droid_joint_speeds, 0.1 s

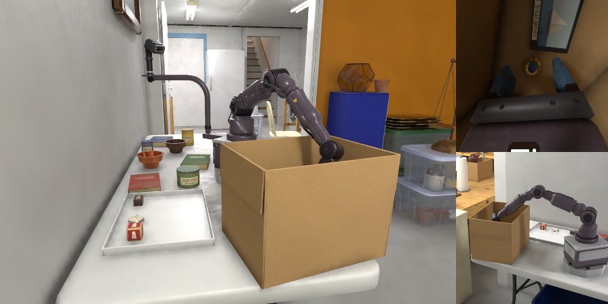R joints -55 64 8 67 -33 43 -95, 328 453 73, 31 1 -95, -6 -100 -3, 68. Camera 1015 652 424, -79 -56 -24, -58 81 0

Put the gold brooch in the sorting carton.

[0.14, -0.77, 0.03, 0.73, -0.06, -0.39, 0.04, 0.28]
